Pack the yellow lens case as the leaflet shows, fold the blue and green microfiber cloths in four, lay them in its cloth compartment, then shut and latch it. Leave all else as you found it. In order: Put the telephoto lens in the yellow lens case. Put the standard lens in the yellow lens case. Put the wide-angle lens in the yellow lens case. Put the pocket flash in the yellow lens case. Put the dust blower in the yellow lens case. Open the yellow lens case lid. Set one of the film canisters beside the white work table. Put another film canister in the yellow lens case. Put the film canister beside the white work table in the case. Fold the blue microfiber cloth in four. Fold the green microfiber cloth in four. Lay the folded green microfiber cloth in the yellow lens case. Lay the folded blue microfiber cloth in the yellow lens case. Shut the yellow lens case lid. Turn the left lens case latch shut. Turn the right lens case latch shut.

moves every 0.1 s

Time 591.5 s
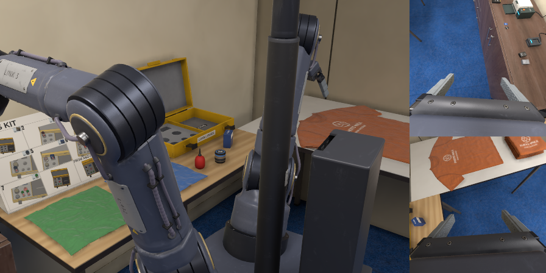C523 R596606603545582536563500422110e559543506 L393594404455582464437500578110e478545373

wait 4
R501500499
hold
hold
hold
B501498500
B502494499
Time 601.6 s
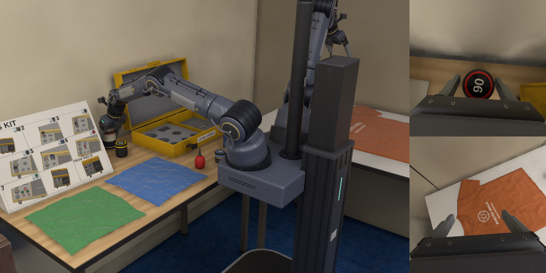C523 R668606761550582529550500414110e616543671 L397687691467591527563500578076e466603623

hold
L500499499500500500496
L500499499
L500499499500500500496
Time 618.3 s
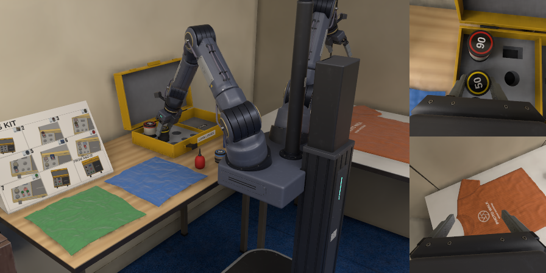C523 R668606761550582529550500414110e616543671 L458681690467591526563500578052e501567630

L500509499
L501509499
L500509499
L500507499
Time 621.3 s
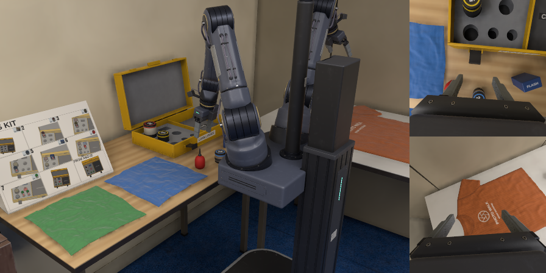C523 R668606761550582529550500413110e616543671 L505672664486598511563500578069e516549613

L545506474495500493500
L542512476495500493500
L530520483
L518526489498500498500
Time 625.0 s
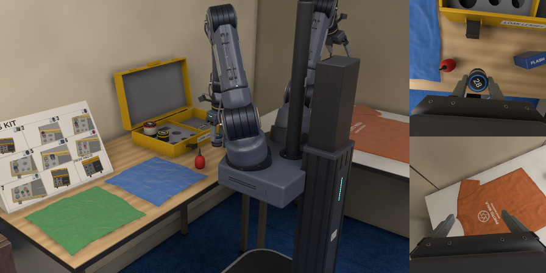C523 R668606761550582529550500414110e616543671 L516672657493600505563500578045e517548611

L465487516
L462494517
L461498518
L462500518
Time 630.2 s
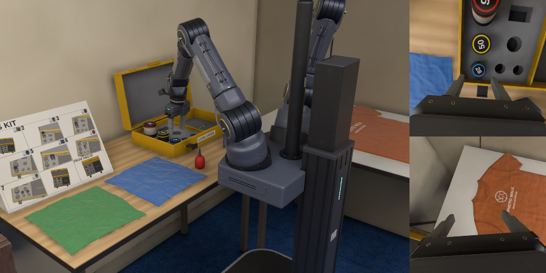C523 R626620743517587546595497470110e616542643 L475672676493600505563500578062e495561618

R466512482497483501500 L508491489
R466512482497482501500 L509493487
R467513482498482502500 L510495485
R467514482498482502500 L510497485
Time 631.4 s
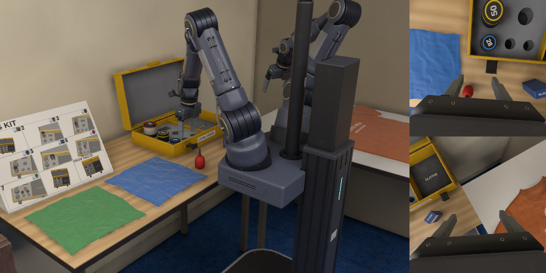C523 R583640720482592536588499547100e628546641 L488669659493600505563500578065e502551606

R466520479499482500497 L510499485
R465520480499482499500 L510499485
R467520480499482499496 L510499485
R467521480499482500500 L510499485
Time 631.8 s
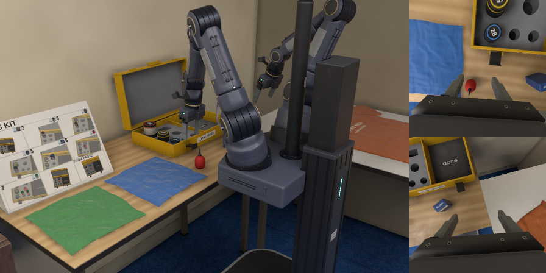C523 R568649712475592529573498568093e627544652 L492669653493600505563500578065e504549603

R467522479499482500497 L511499484
R467521480499482499500 L511499485
R467522480499482499497 L511499485
R468522480498482499500 L510499485
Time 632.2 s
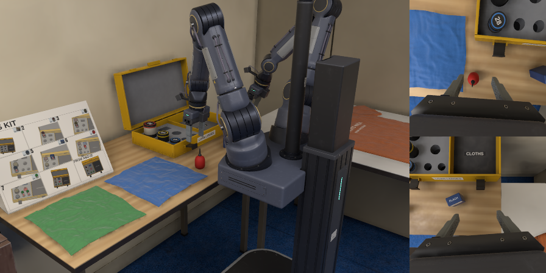C523 R554659704470593520553498585087e620544671 L496669646493600505563500578065e506547599

R467522478498482500497 L510499485
R467521479499482500500 L511499485
R468521480499482500500 L511499485
R476516484500486499500 L508499488
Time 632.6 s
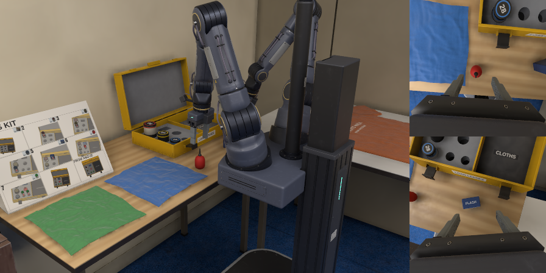C523 R540668696467594510529500596084e608549693 L500669641493600505563500578065e509545594

R484511488500491500500 L505499491
R492504494500495500500 L503500495
L502500497
hold
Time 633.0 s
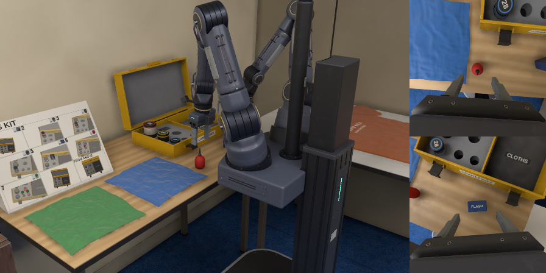C523 R537670694467594508523500597084e602551698 L501669639493600505563500578065e509545593

hold
hold
hold
R499505500
R496511500e487508513
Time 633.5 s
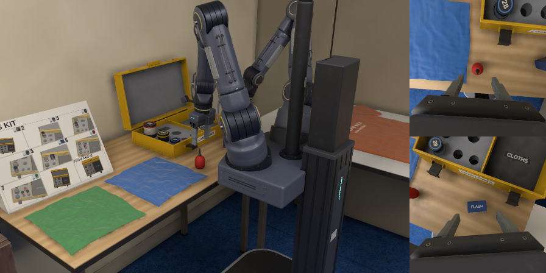C523 R537671694467594508523500597084e601552698 L501668639493600505563500578065e509545593

R494517500
R493521500500501500500
R492522501
R492522501
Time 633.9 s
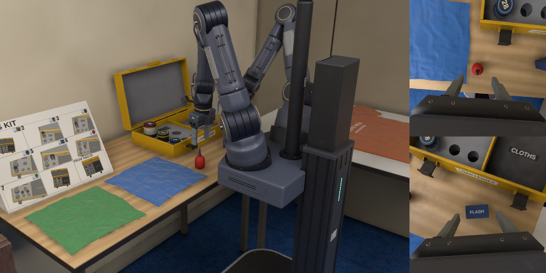C523 R533680695467594508523500597084e592558707 L501669639493600505563500578065e509545593

R492523500
R492522500
R493517500
R496511500
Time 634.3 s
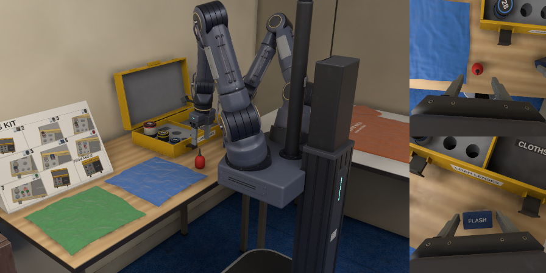C523 R530689695467594508524500597084e585568717 L501669639493600505563500578065e509545593

R498505500
hold
hold
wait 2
R501499499500500501497
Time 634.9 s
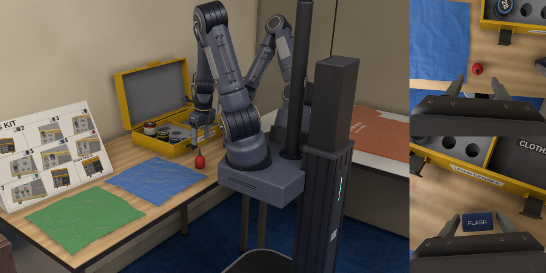C523 R530690695467594508524500597084e584570718 L501669639493600505563500578065e509545593

hold
hold
R500500499
hold
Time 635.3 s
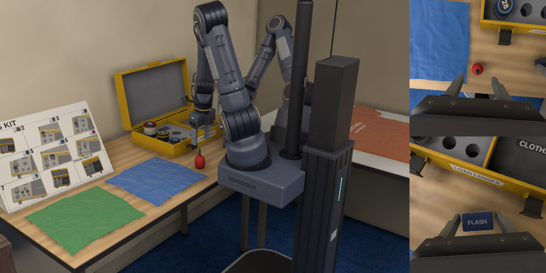C523 R530690695466594508524500597081e585570718 L501669639493600505563500578065e509545593

R500500499500500500497
hold
R500499499500500500497
hold
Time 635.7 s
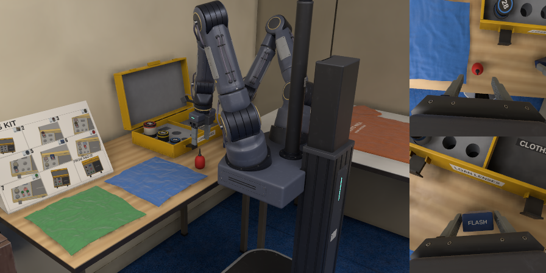C523 R530690695466594508524501597075e585570718 L501669639493600505563500578065e509545593

R501499500501500500497
hold
R501500499500500500497
hold
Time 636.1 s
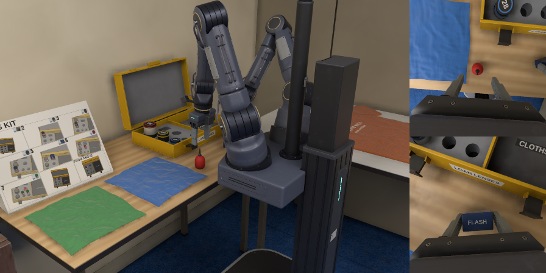C523 R530690695466594508524500597069e585570718 L501669639493600505563500578065e509545593

R500499499500500500497
hold
R500499499500500500497
hold
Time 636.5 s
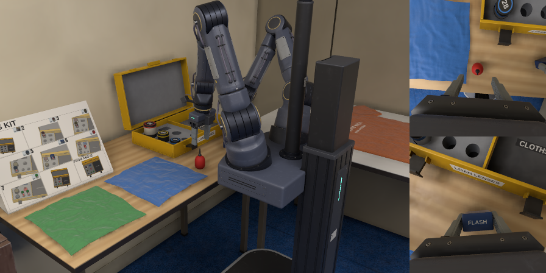C523 R530690695467594508524500597063e585570718 L501669639493600505563500578065e509545593

R500500499500500500497
hold
R501499499500500500497
R501499500
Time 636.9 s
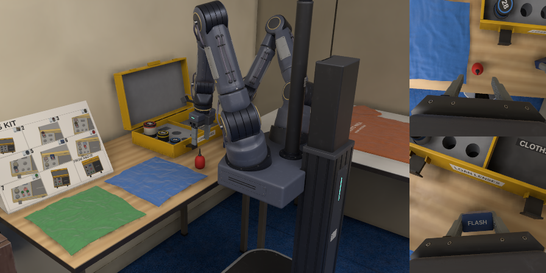C523 R530690695467594508524500597058e584570718 L501669639493600505563500578065e509545593

R501499500500500500497
hold
R500499499
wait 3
R500489500500501500500
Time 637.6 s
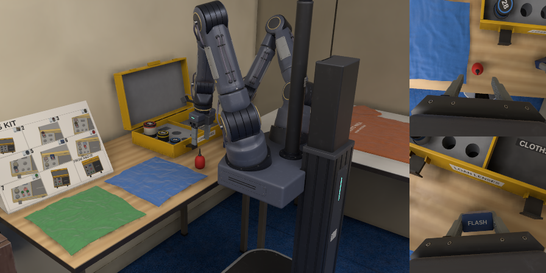C523 R530690695467594508524500597058e584570718 L501669639493600505563500578065e509545593

R499478501500503500500
R497467502501504500500
R494460504501505500500
R486460507500506500500
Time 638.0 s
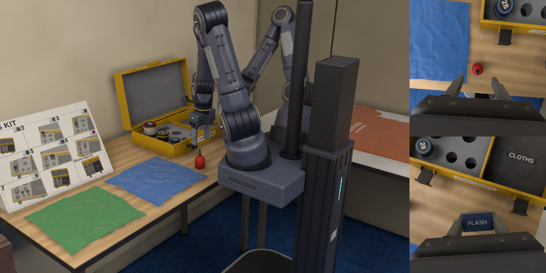C523 R529677697467594510529499596058e589558707 L501669639493600505563500578065e509545593

R477467509500507500500
R467478511499507500500
R461490513499506500500
R457496515500506500500
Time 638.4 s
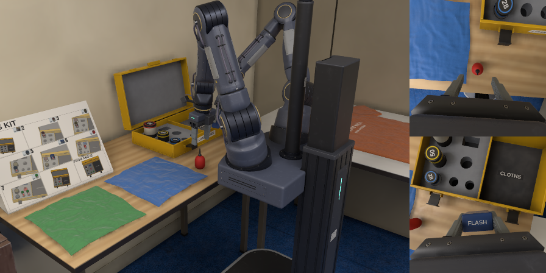C523 R516668702469594513538500593058e588557705 L501669639493600505563500578065e509545593

R456498515501507500500
R458499515500507500500
R457499515500506501500
R457499515500506501500e471520509
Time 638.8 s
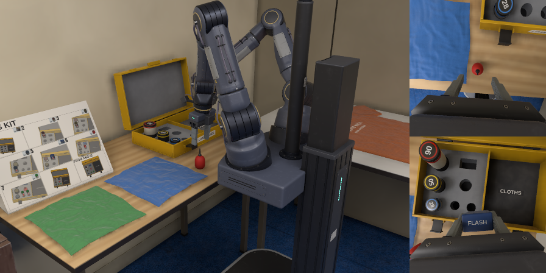C523 R497668709470594515546500589058e575564709 L501669639493600505563500578065e509545593

R458499515501506500500e471521508
R457499515501506500500
R457498515500506501500
R458499515500506501500
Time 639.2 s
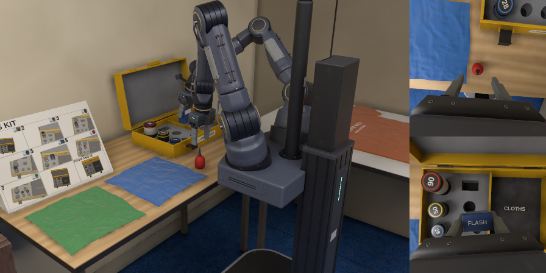C523 R479668716472594518554500584058e563573711 L501669639493600505563500578065e509544593

R458499515501506501500
R458499515501506500500
R459501515500506500500
R470508510500504501500
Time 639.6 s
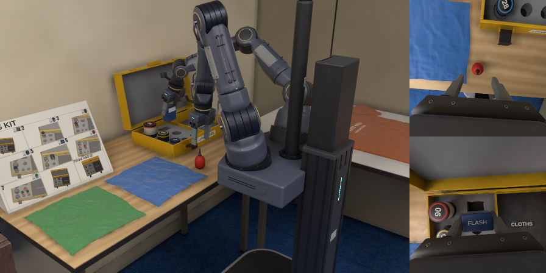C523 R461668722474594520561500579058e549583709 L501669639493600505563500578065e509544593

R483516506501502501500
R493520503
R498521501e494515503
R500516500
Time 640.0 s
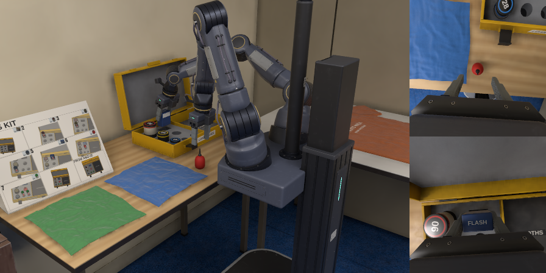C523 R456676724474594522563500578058e544590709 L501669639493600505563500578065e509544593

R502512500
R501505499
R501501499
hold
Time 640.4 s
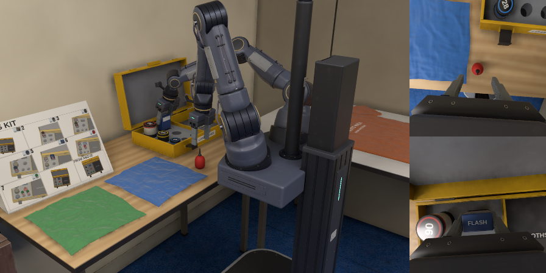C523 R456680724474594522563500578058e543592709 L501669639493600505563500578065e509544593

hold
hold
hold
R501498500
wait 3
R501500499
R501502499
R501504499
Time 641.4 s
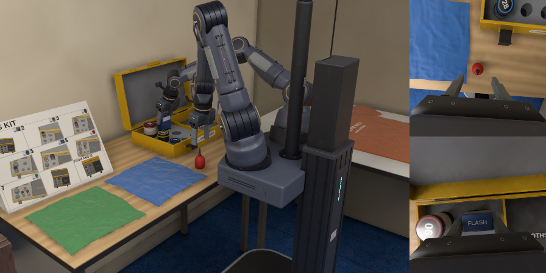C523 R456680724474594522563500578058e543592710 L501669639493600505563500578065e509545593

R501506500
R501508500
R501508500
R501508499
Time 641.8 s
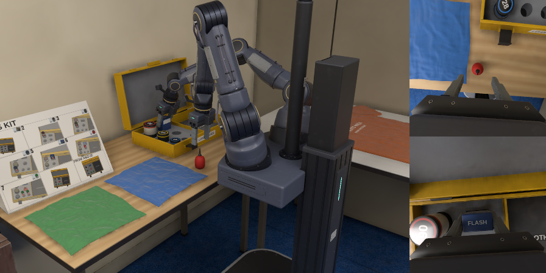C523 R456684724474594522563500578058e542594710 L501669639493600505563500578065e509545593

R501508499
R501507499
R501504500
R500501500
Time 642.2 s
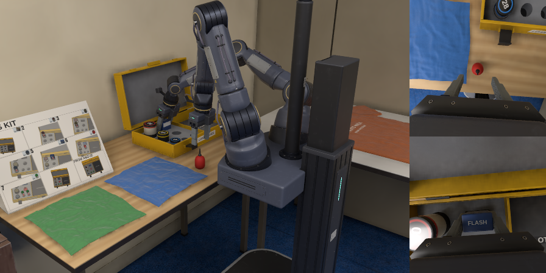C523 R456687724474594522563500578058e542595710 L501669639493600505563500578065e509544593

hold
hold
R501500499500500500516
hold
R501499499
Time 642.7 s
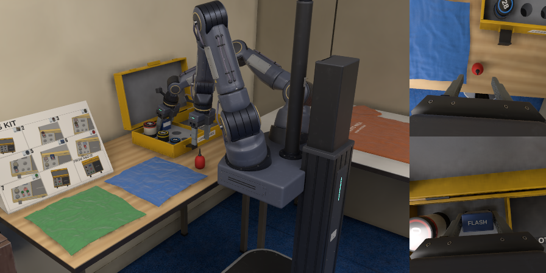C523 R456687724473594521563500578073e542595710 L501669639493600505563500578065e509545593

hold
hold
hold
R503490498 L501501500
R506481496 L501504500
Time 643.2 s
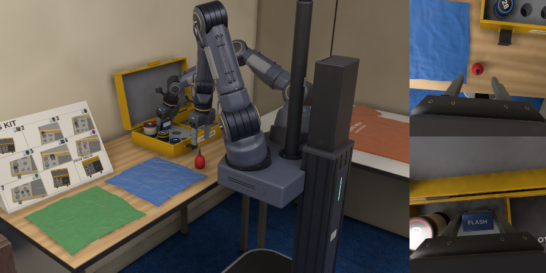C523 R457686724474594522563500578074e542594710 L501669639493600505563500578065e509545593

R509471494 L501506500
R512466493 L500507499
R520464494e522474503 L500508499
R529468497499500499497 L501509499
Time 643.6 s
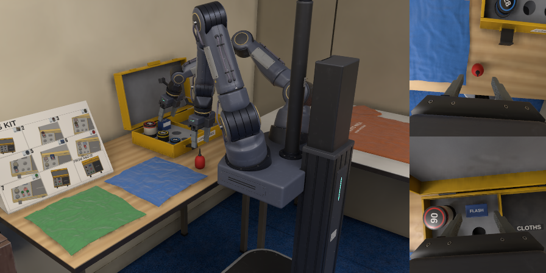C523 R462672721473594522563500578074e548584709 L501672639493600505563500578065e509546597

R540477502 L501509500
R547486505499500499500 L500508500
R552491508499500498500 L500508499
R551493508498500498496 L500508499
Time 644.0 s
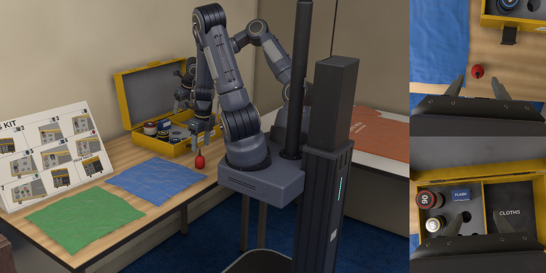C523 R480665723475595521563500578071e564573712 L501676639493600505563500578065e508547601

R551494508 L500508500
R551494508499500499500 L500508500
R551493508499501498500 L500508499
R551493508499501498497e540486498 L500508499
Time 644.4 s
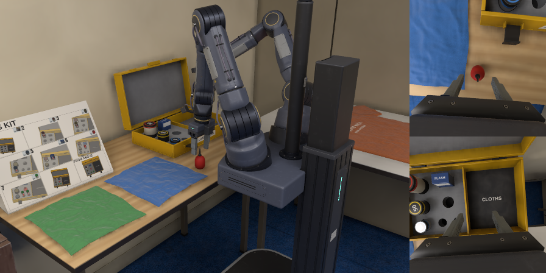C523 R502663727476595519563500578067e581564712 L500679639493600505563500578065e508549606

R551493508499500498500 L500508499
R553493508499500498500 L500509500
R552493508499500498500 L500509499
R552493508499500498497 L500508499
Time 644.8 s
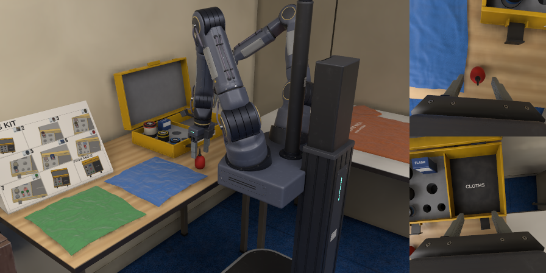C523 R523660730479596518563500578064e598558707 L500683639493600505563500578065e508551611

R551493508 L500508499
R550493507498500499497 L500508500
R551493508498500498500 L500508499
R552493508 L500508499
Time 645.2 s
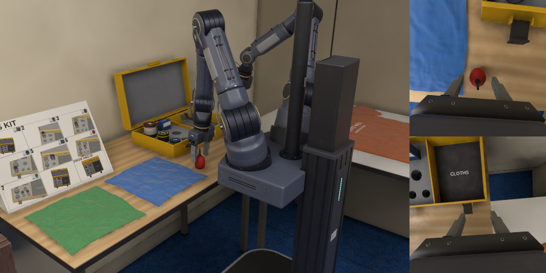C523 R545657734480597516563500578058e612552697 L500687639493600505563500578065e508553615

R551493507499500498500 L500509499
R550493507499500498497 L500508499
R540495506 L500506499
R528496504 L500504499
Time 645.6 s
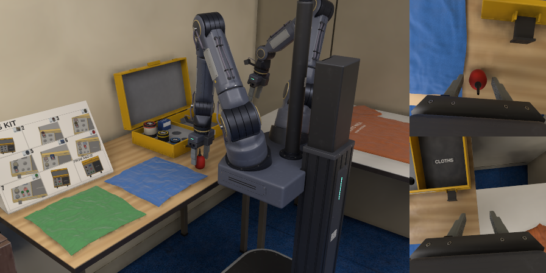C523 R564655737482597514563500578055e617548686 L500690639493600505563500578065e508555620

R514497502
R506498500 L500501499
hold
hold
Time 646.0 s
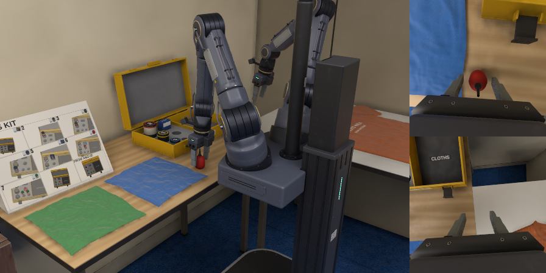C523 R568655737482597514563500578055e618547684 L500691639493600505563500578065e508556621

hold
hold
hold
R499500498
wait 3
L500499499500500500497
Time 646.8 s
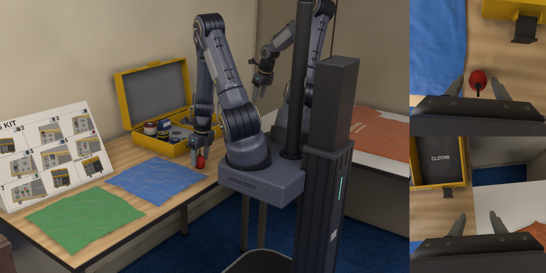C523 R568655737482597514563500578055e618547684 L500691639493600505563500578065e508556621

hold
hold
L501500499
L501500499501500500497
